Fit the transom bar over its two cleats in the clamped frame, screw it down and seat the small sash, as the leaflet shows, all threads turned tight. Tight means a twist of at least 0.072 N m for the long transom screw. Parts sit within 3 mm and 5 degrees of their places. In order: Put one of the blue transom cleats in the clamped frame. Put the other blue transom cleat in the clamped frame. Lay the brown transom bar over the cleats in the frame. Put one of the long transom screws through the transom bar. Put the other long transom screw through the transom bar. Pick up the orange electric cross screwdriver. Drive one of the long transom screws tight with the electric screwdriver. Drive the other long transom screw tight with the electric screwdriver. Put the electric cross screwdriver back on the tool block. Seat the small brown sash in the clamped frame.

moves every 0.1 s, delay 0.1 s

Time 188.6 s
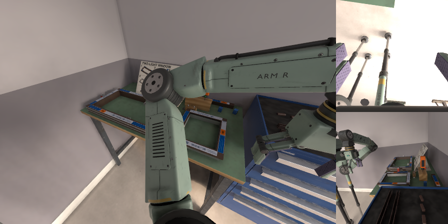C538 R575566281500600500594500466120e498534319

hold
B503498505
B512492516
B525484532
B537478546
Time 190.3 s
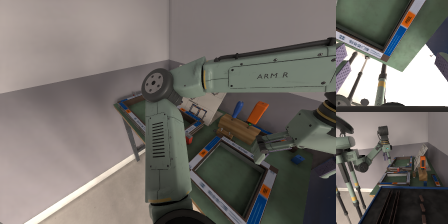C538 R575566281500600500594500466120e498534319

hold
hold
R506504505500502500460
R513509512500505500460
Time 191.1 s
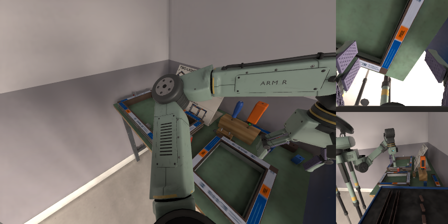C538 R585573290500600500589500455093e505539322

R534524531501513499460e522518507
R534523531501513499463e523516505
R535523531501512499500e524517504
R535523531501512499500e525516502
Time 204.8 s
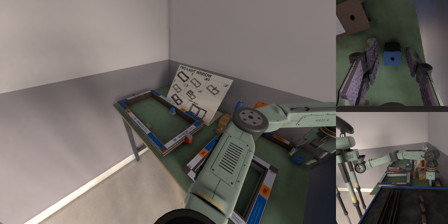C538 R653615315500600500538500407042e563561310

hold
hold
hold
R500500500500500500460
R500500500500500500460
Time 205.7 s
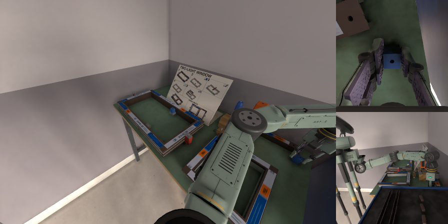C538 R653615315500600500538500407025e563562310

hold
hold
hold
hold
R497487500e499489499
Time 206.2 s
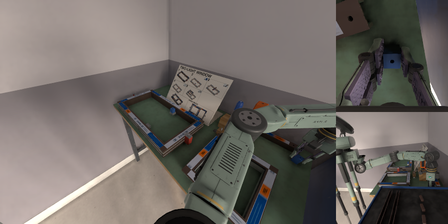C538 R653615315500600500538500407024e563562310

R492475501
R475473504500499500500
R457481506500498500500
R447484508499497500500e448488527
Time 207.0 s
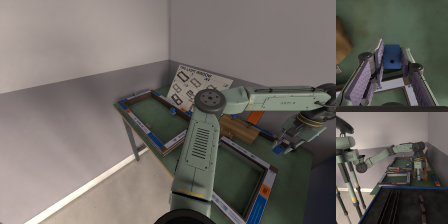C538 R623601320501600500542500409024e535551322

R445487507499497501500e449493507
R446487507499497501500e449493503
R446487507499498501500e449494500
R445488508500498501500e449496497
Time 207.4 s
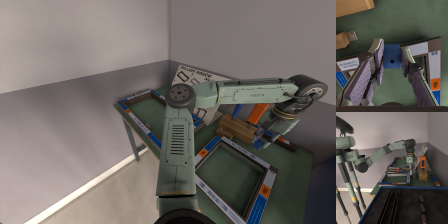C538 R596594323501600500546499411024e506547325

R447489509500497501500e451498495
R447491511499497501500e451500492
R445493512499497501500e450501489
R444495513e451505487
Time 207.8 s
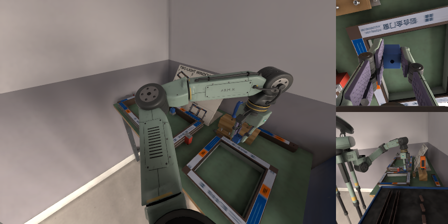C538 R573590327501600500550500413024e484547322

R445496515500498501500e453508486
R446499516499497501500e455509484
R448501517499497501500e458509482
R448502519500497501500e460507479
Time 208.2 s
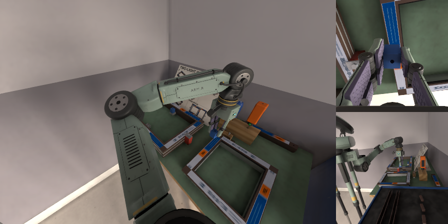C538 R550590334501600500553499415024e464551315

R447503520500497501500e461497472
R449505521500497500500e466496472
R451506522e471505477
R451507524500498500500e475508480
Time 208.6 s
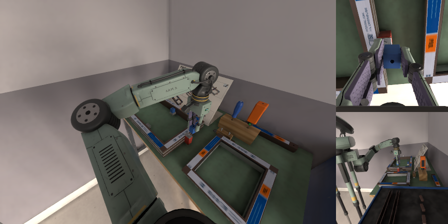C538 R528591343501600500556499417024e449552304

R451508524500497501500e478496476
R450508525501497501500e481495477
R450507525501497501500e483503482
R450508525500497500500e485509486
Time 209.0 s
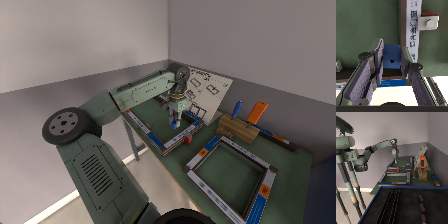C538 R506595354501600500560499420024e440553295

R450508525500497501500e488510489
R452508523501498501500e491510492
R453507523501498501500e493507493
R455507523501497501500e495505495
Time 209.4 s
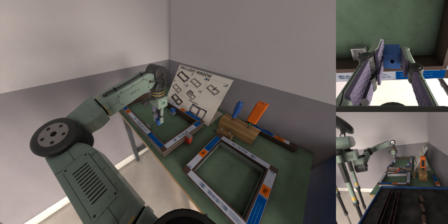C538 R485598364500600499563499422024e436557291

R459507521e497505498
R470505516501498500500e498504499
R481503510
R491501505
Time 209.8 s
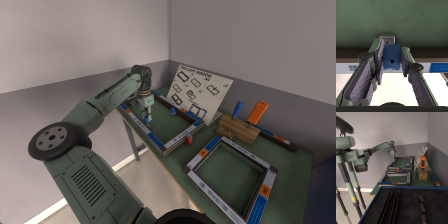C538 R471601371501600500565499424024e435559290

R498500501500500501500
hold
hold
R501504501
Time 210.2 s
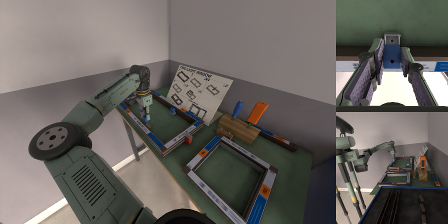C538 R470601371500600500565500424024e435559290

R501510501
R501517500
R500520500
R500518500
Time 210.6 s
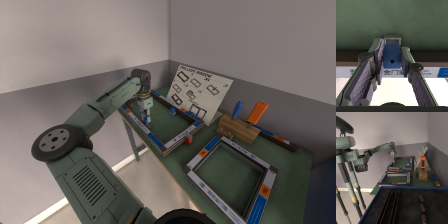C538 R471607371500600500565500424024e434562291

R500515500e498504498
R500511500
R500508500
R500505500
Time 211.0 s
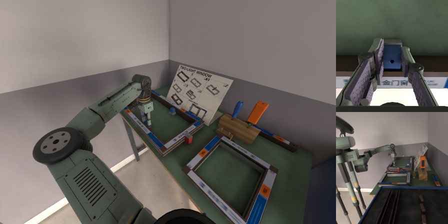C538 R471612371500600500565500424024e434564290

hold
hold
R500502500500500500514
hold
hold
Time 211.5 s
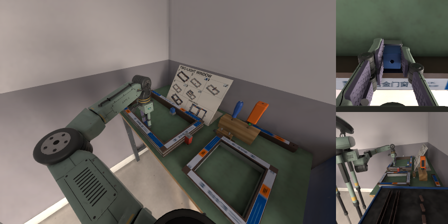C538 R471612371500600500565500424028e433564290

hold
hold
hold
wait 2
R500486500500500500514
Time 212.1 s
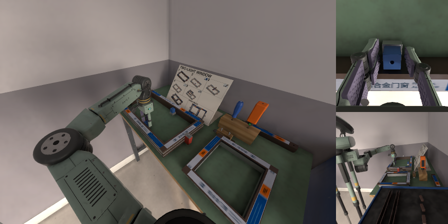C538 R471613371500600500565500424038e433564290

R503473498500501500500
R516472488500505500500
R530478477500509500500e499487494
R537486470500510501500e499489494
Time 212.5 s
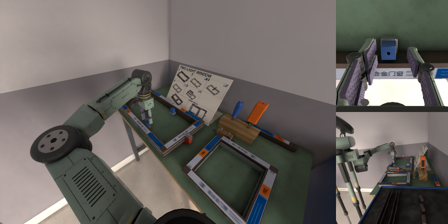C538 R475603368500600500561500421052e434559289

R542492467500511501500e499494496
R544495467500512500500e501497500
R545494466500513500500e502494501
R544494466500512500500e504494504
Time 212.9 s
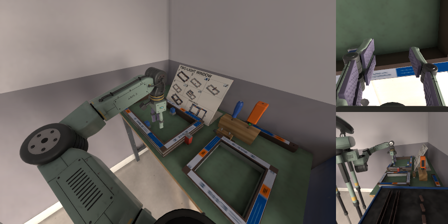C538 R493599354499600502547502412052e434556288

R544495465500512500500e507493507
R545495466500513499500e509494510
R544494467500512499500e512493513
R545494466500512500500e515491516
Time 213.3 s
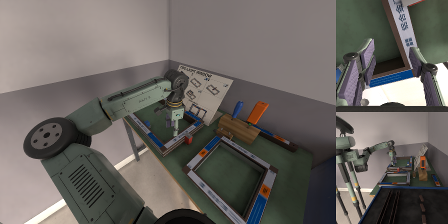C538 R512596339499600503529504404052e438553292

R545495467500512500500e519491519
R547496470500513499500e524490522
R549496474500513499500e529489525
R551497478500514500500e535488528
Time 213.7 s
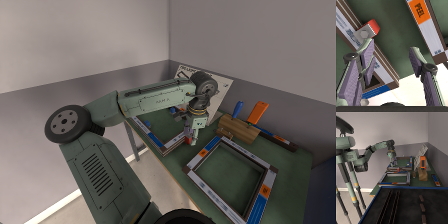C538 R532594326499600505511505401052e448548302

R553498482501514500500e540489529
R554499487501514499500e545493529
R555499490500514499500e548493526
R556500492501514499500e552494524
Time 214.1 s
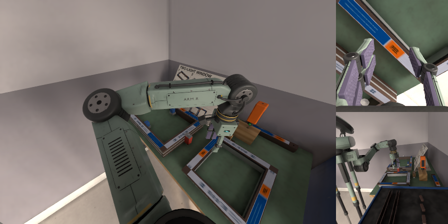C538 R555593319500600506490506401052e469543314

R555500492501514499500
R556500492501514499500e555511524
R555500492501514499500e555514520
R554501493501514499500e553507512
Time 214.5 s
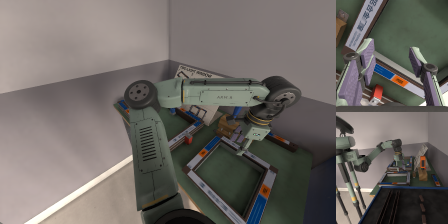C538 R579593315501600507469507405052e493546323

R554501494502514498500e552502506
R555501498502514498500e551503503
R555503505501513499500e549505500
R553506514501512499500e546508498
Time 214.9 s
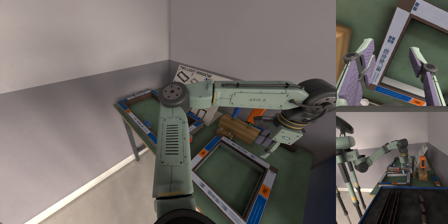C538 R603594313504600508450509414052e516547325

R549508522501511498500e540510497
R547510530501511498500e537512496
R543512536502510498500e535513495
R541512539502509498500e535512493
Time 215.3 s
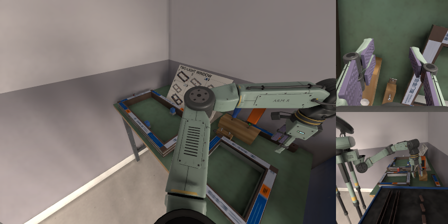C538 R624597323506600507436509423052e534552323

R539512539501508498500
R538511538501508499500
R535511535502507499500
R528509528502506498500
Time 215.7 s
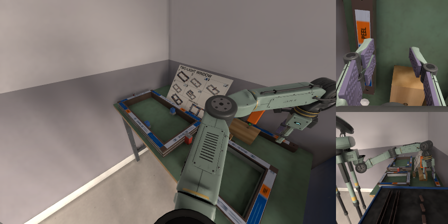C538 R641602338507600506427509432052e551558317

R519506521502504498500
R509503512502502499500
hold
hold
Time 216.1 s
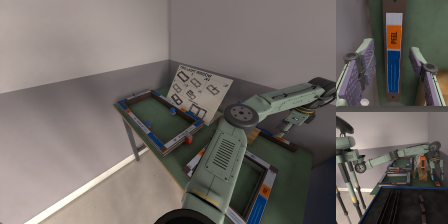C538 R648604345509599507424511436052e558560313

hold
hold
hold
R499508501
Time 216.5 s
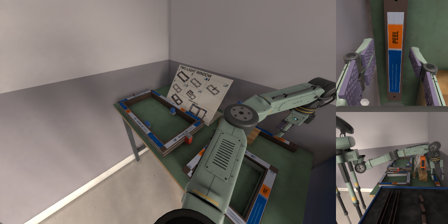C538 R648604345509599508424512436052e558560313

R499517501e495505504
R499523500
R500523499
R500519499
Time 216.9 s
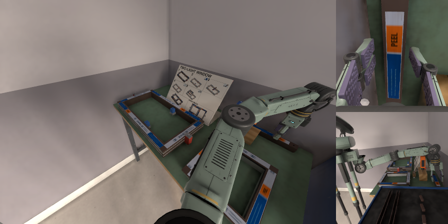C538 R648612345509599508424512436052e556563315

R500514500
R499508501500499500500
hold
R500500500
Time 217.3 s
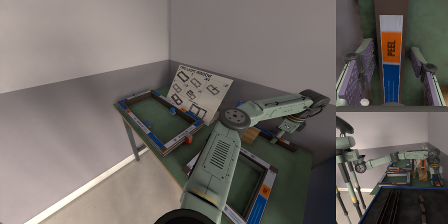C538 R648617345509599508425512435052e556565316

hold
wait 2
R500500500500500500460
R500500500500500500460
R500500500500500500460
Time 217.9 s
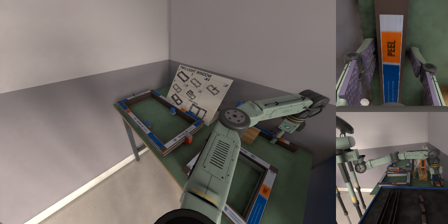C538 R648617345509599508425512435045e556565316

R500500500500500500460
R500500500500500500462
hold
hold
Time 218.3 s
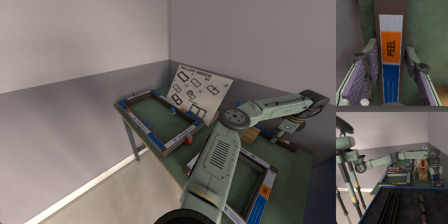C538 R648617345509599508425512435037e556565316

hold
hold
hold
R503487497
R506473494500499499500
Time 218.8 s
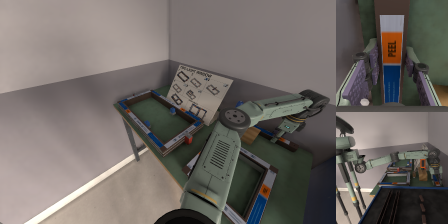C538 R648617345509599508425512435035e556564315

R510464488500498499500
R513462483501498499500e515478485
R516462481501498499500e518479482
R516461480500496500500e520482477
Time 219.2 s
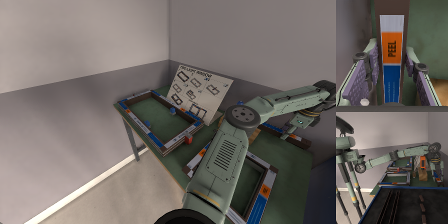C538 R653601339510599508426513434035e562556309

R512467479499490500500e518484479
R506474478499484501500e513486483
R497486480498478503500e505492491
R489498481496472503500e496496502
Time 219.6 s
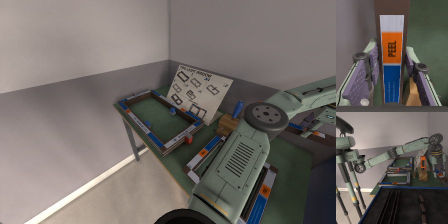C538 R657589330508599508440511421035e567551302

R482506484494470503500e486498511
R475507486494469503500e479501518
R465506488495472502500e466502527
R456505489495476501500e454499531
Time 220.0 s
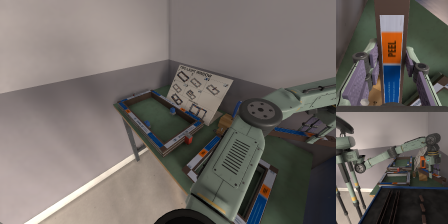C538 R648591323502600503480504402035e557551311

R448502494496482501500e448496529
R444499497498486501500e445495525
R444499498499490501500e446495520
R443499498499491501500e445497516
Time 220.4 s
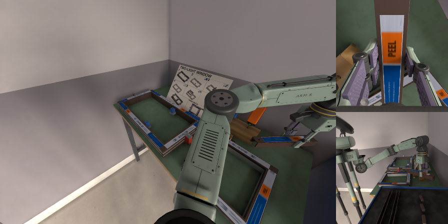C538 R626591321501600501506501400035e534549322

R443498498499491501500e445496511
R444498499498491501500e447496507
R444499501499491501500e446497504
R445499504499491501500e447499500
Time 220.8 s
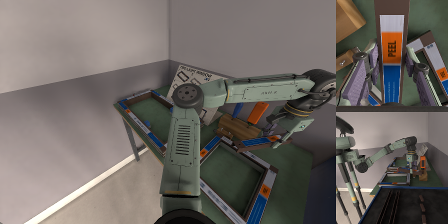C538 R602591320501600501520500402035e509547325

R446499510499492501500e448501497
R447499515499492501500e450503495
R448499521499493501500e452505493
R450499526499494501500e456506491
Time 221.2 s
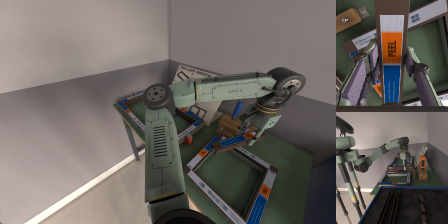C538 R579591325501600501532500405035e487549323

R453500532499494501500e460507490
R456500535500494501500e466507490
R458500536500494501500e471506490
R458500536500495501500e472506489
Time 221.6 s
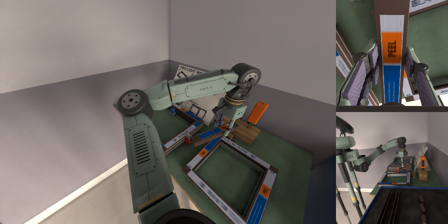C538 R559591339501600500541499409035e471552319

R458500536501495500500e476504489
R459500536501495500500e478492485
R459500536500495501500e482488485
R459500536500494501500e486496490
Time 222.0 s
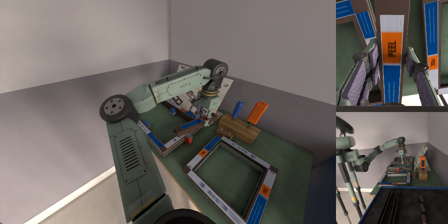C538 R541591355501600500548499412035e462550313

R458500537501494500500e488503493
R459500536501495500500e491504495
R458500536501495501500e494504497
R458500537500494501500e497503499
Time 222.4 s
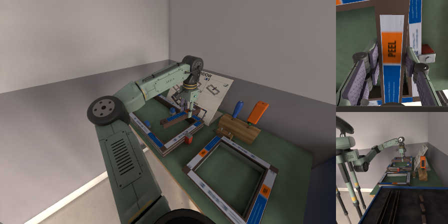C538 R522591371501600500555499416035e458552311

R459501537501494500500e500503502
R459502536501495500500e502503503
R460508535501495501500e504505504
R466515531501495501500e505508506
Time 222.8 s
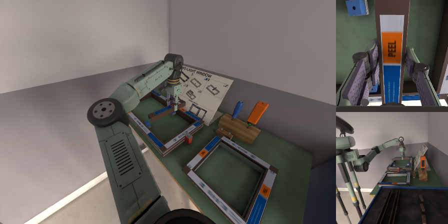C538 R504592386501600500562499421035e458554312

R479522519e501511505
R491523509e498511503
R498515502e497506500
hold
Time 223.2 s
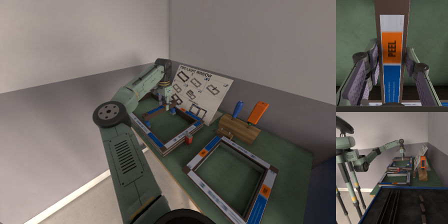C538 R496601393501600500564500423035e458558313

hold
hold
R501503500
R501507500499499500500
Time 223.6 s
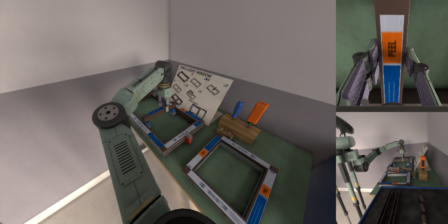C538 R496601393501600501564500423035e458558313

R500509500
R500508500
R500508499
R500509499
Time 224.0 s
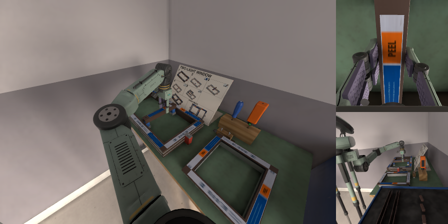C538 R496605393501600500565499424035e457561313

R500511500
R500513500
R500512500
R500509500
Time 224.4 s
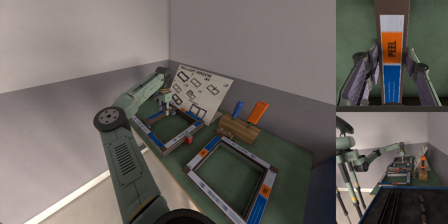C538 R496610393501600500565499424035e456564313

R500505500
hold
hold
R500501500500500500514
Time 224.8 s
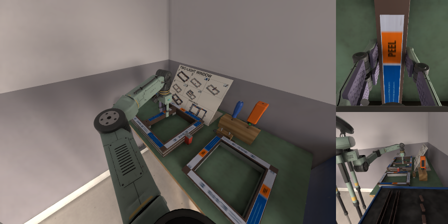C538 R496612393500600500565500424035e456564314

hold
hold
hold
hold
